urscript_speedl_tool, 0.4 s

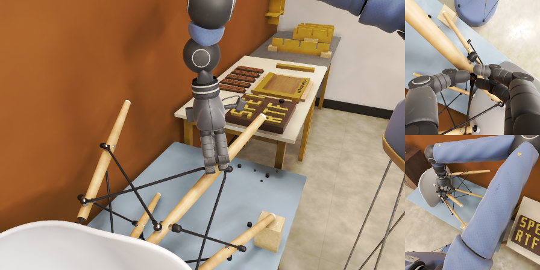R 29 455 618, 12 99 -9, 11 -11 -99, 7, tips 0 -16 159, 15 10 158, -15 16 161. Base. Camera 889, 0 51 86, 100 0 0

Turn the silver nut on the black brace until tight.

speedl(in_tool([-0.002, -0.009, 0.000, 0.12, 0.13, -1.22]), a=5)
rq_move(241)
set_thumb([0.000, 0.000, 0.000])
set_index([0.000, 0.003, 0.002])
set_middle([0.000, 0.000, 0.000])
set_base([0.000, 0.000, 0.000])
